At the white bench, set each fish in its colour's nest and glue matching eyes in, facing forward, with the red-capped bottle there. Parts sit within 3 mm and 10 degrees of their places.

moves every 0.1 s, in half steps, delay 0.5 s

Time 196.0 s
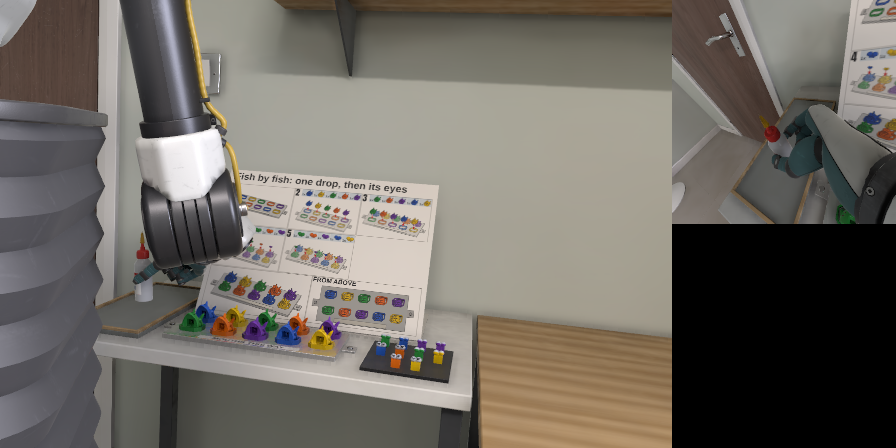C507 R420559515420560503503498600014t515527625i515567625m507545563r490543556l478542551e464518410

R498500499
R498502499
R498504499
R498506499
R499506497
R499504497t501508498i501493498
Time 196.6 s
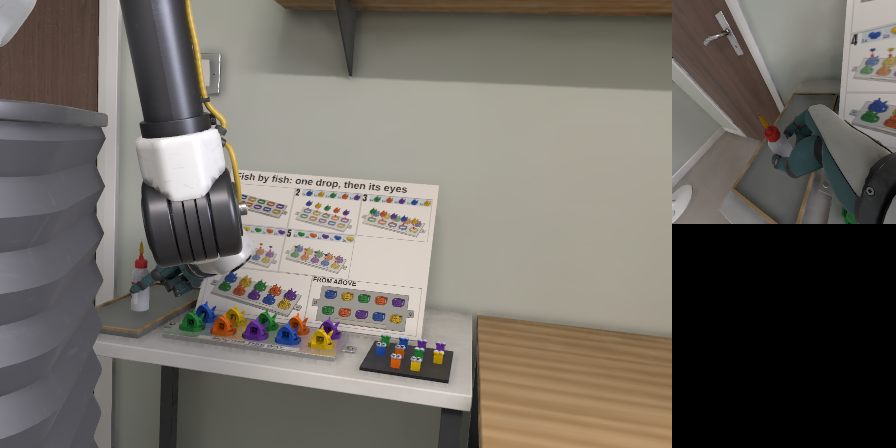C507 R419564514417556503503500600014t515527625i515567625m507545563r490543556l478542551e464518410

Rt500503500i500498500
Rt500499500i500501500
Rt500497500i500503500
Rt500495500i500505500
Rt500489500i500510500m500499505r500499502l500498504
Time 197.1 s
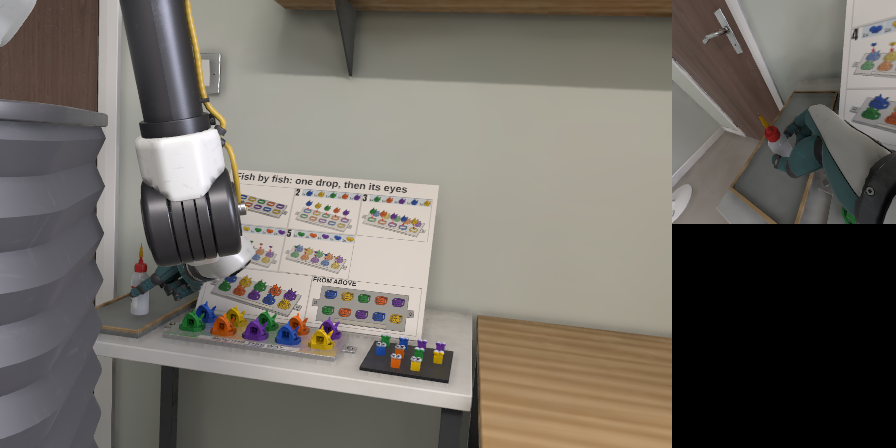C507 R418566514417556503503500600014t515527625i515567625m507545563r490543556l478542551e464518411

Rt500492500i500507500m500499506r500498506l500499503
Rm500500506r500499505l501498506
Rm500500506r500499503
Rm500500505r500500502l500500503
Rm500499505r500500502l500500502
